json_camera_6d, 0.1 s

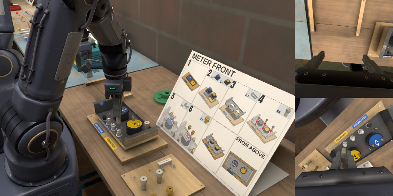R -92 41 868, 1 88 48, 6 -48 88, 16. L -255 -116 1118, 1 87 49, 53 41 -74, 110. Base. Camera 595, 0 -87 -49
{"right": {"position": [-0.092, 0.041, 0.868], "rotation": [-0.998, -0.021, 0.052, 0.055, -0.478, 0.877], "gripper": 0.016}, "left": {"position": [-0.255, -0.116, 1.118], "rotation": [0.848, -0.266, 0.458, 0.530, 0.415, -0.740], "gripper": 0.110}, "base": [0.000, 0.000, 0.000]}

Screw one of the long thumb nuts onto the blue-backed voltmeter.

{"right": {"position": [-0.111, 0.015, 0.917], "rotation": [-0.925, 0.187, -0.331, -0.380, -0.447, 0.810], "gripper": 0.000}, "left": {"position": [-0.255, -0.116, 1.118], "rotation": [0.848, -0.266, 0.458, 0.530, 0.414, -0.740], "gripper": 0.110}, "base": [0.000, 0.000, 0.000]}
